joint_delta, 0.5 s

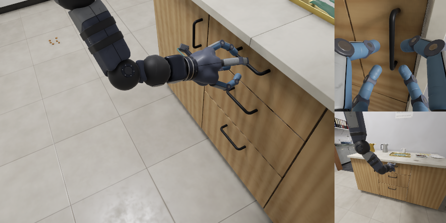R joints 75 -3 50 -66 -5 5, 342 -137 729, 94 0 -34, 24 -71 66, 48, tips 0 -32 146, 32 0 147, 0 32 147, -32 0 147. Torso joints 402. Base. Camera -52 -560 1204, 25 59 -77, 89 -46 -6

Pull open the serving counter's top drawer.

R361552424601596524500t500500501i500500500m500500500r500500500 B500500500
